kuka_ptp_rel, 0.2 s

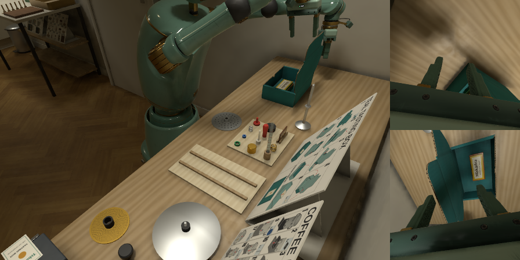R joints 146 -11 -105 43 -102 120 -62, 626 44 296, 17 -6 -98, -94 28 -18, 76. L joints 121 25 -98 39 140 -106 56, 742 269 129, 6 -16 -99, 13 -98 16, 44. Torso joints 114. Base. Camera 625 -1056 666, -32 70 -63, 93 37 -6

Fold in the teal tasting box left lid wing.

R: PTP_REL {A1 -2.52, A2 -1.42, A3 -1.57, A4 -5.13, A5 -0.43, A6 -0.80, A7 -3.30}
L: PTP_REL {A1 0.04, A2 -0.06, A3 0.08, A4 -0.08, A5 0.16, A6 -0.09, A7 0.03}
